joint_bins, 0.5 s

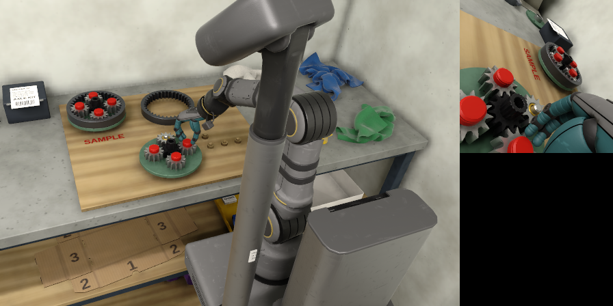R joints -8 -6 -3 124 35 35 -58, 429 100 80, 0 0 -100, 78 62 0, 21, tips 13 22 104, 20 56 105, 5 55 105. Torso joints 447. Base. Camera -464 419 814, 69 -35 -63, -38 -92 10

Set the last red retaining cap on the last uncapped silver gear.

129 125 129 123 122 135 136 63 127 126 128 128 128 128 128 128 128 128 128 128 128
